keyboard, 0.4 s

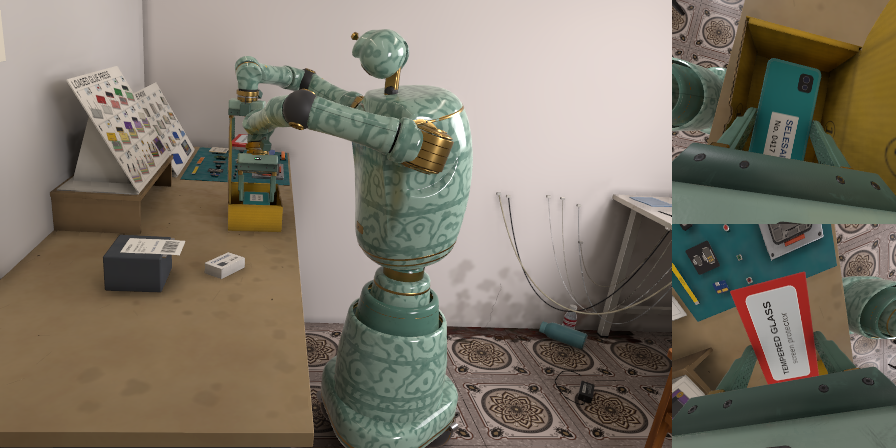R -258 359 1772, 1 100 0, 100 -1 -3, 79. L -184 468 1492, 6 91 -42, -99 0 -14, 74. Base. Camera 528, 3 33 94, 100 -9 0

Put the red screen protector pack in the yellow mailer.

R> x4 L> f34 x4
